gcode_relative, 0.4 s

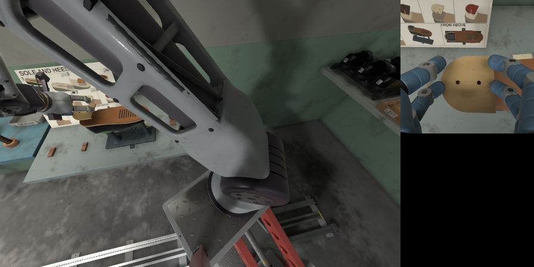R 839 309 260, 60 -24 -76, -39 -92 -1, 50, tips 18 -33 147, 18 33 147, -18 38 147, -18 -38 147. Base. Camera 241 148 644, 45 -33 -83, -60 -80 0

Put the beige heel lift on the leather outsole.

G91 G1 X-0.6 Y1.5 Z-10.0 A0.0 B0.0 C0.0 S49.8
